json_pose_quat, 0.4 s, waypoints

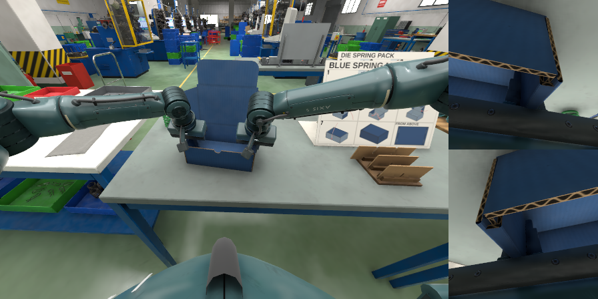R 520 -100 22, 40 -7 -91, 18 98 1, 10. L 550 108 20, 38 -6 -92, 18 98 1, 9. Base. Head 0 40. Camera 111 0 363, 76 0 -64, 0 -100 0
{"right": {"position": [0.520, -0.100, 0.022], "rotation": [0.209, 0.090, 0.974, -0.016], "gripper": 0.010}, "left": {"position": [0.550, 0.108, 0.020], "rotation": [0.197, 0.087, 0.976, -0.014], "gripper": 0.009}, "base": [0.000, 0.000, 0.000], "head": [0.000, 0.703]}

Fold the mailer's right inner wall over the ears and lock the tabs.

{"right": {"position": [0.520, -0.101, 0.011], "rotation": [0.207, 0.091, 0.974, -0.016], "gripper": 0.009}, "left": {"position": [0.552, 0.109, 0.009], "rotation": [0.207, 0.087, 0.974, -0.013], "gripper": 0.000}}
